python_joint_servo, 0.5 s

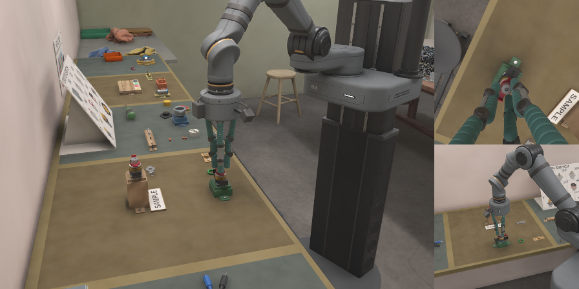R joints 6 -13 41 100 -12 45 37, 599 29 82, 0 0 -100, 67 75 -1, 22. Torso joints 817. Base. Camera 1226 772 562, -58 -71 -40, -77 64 0
arm.servo_j([0.104, -0.223, 0.717, 1.752, -0.211, 0.788, 0.648])
arm.gripper.move(0.022)
torso.move(0.817)
base.move(0.000, 0.000, 0.000)

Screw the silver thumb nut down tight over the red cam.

arm.servo_j([0.168, -0.310, 0.740, 1.735, -0.205, 0.786, 0.050])
arm.gripper.move(0.011)
